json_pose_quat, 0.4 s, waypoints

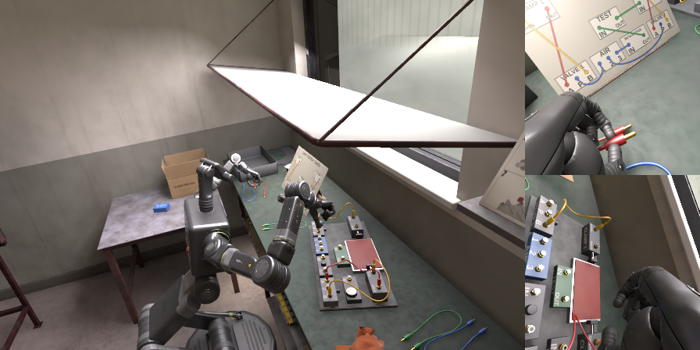R 482 -299 273, 19 -25 -95, 79 61 0, 14, tips 17 27 107, 17 67 108, 6 44 74, -10 40 66, -22 39 59. L 407 550 67, -6 -32 -94, -95 31 -5, 1, tips 19 -34 106, 18 -56 109, 6 -45 63, -10 -43 56, -22 -42 51. Base. Camera 23 -1288 1025, 21 88 -42, 95 -29 -13
{"right": {"position": [0.482, -0.299, 0.273], "rotation": [0.142, 0.434, 0.887, -0.070], "gripper": 0.014, "thumb": [0.017, 0.027, 0.107], "index": [0.017, 0.067, 0.108], "middle": [0.006, 0.044, 0.074], "ring": [-0.010, 0.040, 0.066], "little": [-0.022, 0.039, 0.059]}, "left": {"position": [0.407, 0.550, 0.067], "rotation": [0.119, 0.574, -0.801, 0.117], "gripper": 0.001, "thumb": [0.019, -0.034, 0.106], "index": [0.018, -0.056, 0.109], "middle": [0.006, -0.045, 0.063], "ring": [-0.010, -0.043, 0.056], "little": [-0.022, -0.042, 0.051]}, "base": [0.000, 0.000, 0.000]}

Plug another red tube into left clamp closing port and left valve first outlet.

{"right": {"rotation": [0.142, 0.434, 0.887, -0.069], "thumb": [0.017, 0.027, 0.106], "middle": [0.006, 0.044, 0.075], "ring": [-0.010, 0.040, 0.065], "little": [-0.021, 0.039, 0.059]}, "left": {"position": [0.412, 0.561, 0.171], "rotation": [-0.030, 0.408, -0.892, 0.190], "gripper": 0.000, "thumb": [0.021, -0.055, 0.093], "index": [0.024, -0.035, 0.093], "ring": [-0.010, -0.042, 0.056]}}
